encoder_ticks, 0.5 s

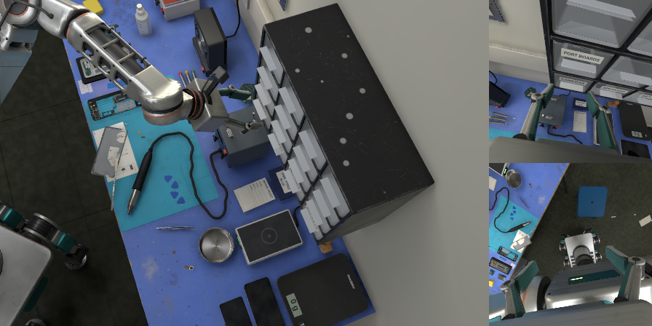R joints 152 0 -81 76 -90 136 -142, 338 59 498, 0 0 -100, 0 -100 0, 144. L joints -19 130 27 90 -123 77 55, 697 620 353, 52 53 -67, 71 -70 0, 75. Torso joints 200. Camera 842 144 1339, -10 33 -94, 91 40 5
3781,2044,1130,2909,1019,3591,428,144,1837,3532,2358,3070,644,2922,2669,75,200

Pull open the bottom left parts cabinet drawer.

3781,2043,1129,2909,1019,3591,428,144,1824,3525,2362,3058,644,2902,2669,49,200
